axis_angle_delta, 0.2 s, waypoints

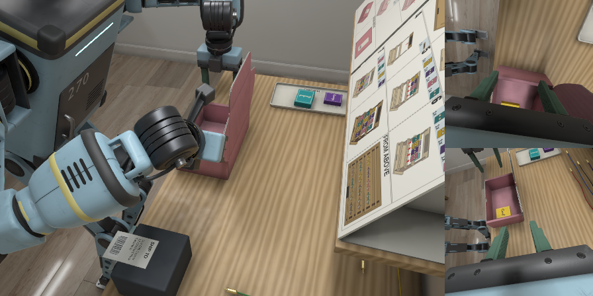R 505 -203 200, 3 71 -70, 100 -4 1, 40. L 434 124 110, 1 -1 -100, 100 -3 1, 74. Base. Camera 689 -690 682, -22 69 -69, 96 27 -3

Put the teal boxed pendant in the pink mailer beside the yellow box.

right position: 0.0 -0.1 0.0; rotation: -0.58 0.81 -0.03 0.1
left position: 1.5 5.7 -0.2; rotation: 0.41 0.08 -0.91 0.2
base: 0.0 0.0 0.0
